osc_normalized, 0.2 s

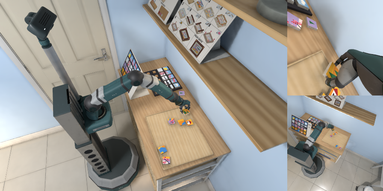R 724 -117 63, 3 -25 -97, 99 14 0, 29, tips 15 16 124, 15 77 125, 7 44 68. Base. Camera 178 -784 1227, 19 62 -76, 93 -35 -6

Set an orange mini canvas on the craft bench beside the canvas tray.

[0.175, 0.278, 0.003, -0.001, -0.003, 0.108, 0.70, 0.000, 0.000, 0.000, 0.000, 0.000, 0.000, 0.000, 0.000, 0.000, 0.000, 0.000, 0.000]
